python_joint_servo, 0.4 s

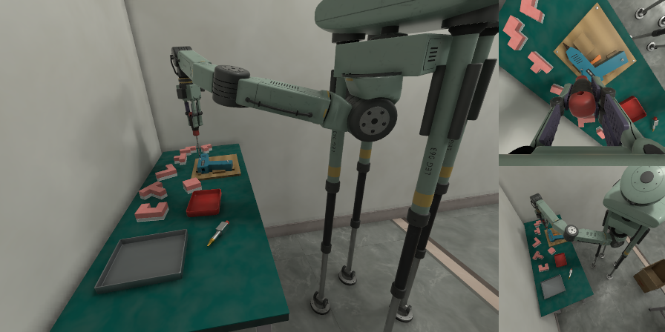R joints 44 105 82 56 82 104 63, 408 -614 217, 0 0 -100, -24 97 0, 31. Torso joints 604. Base. Camera 828 260 414, -57 -72 -41, -76 65 -7
arm.servo_j([0.771, 1.824, 1.429, 0.986, 1.433, 1.822, 1.102])
arm.gripper.move(0.031)
torso.move(0.604)
base.move(0.000, 0.000, 0.000)

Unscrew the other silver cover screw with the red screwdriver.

arm.servo_j([0.775, 1.813, 1.409, 0.983, 1.456, 1.838, 2.100])
arm.gripper.move(0.023)
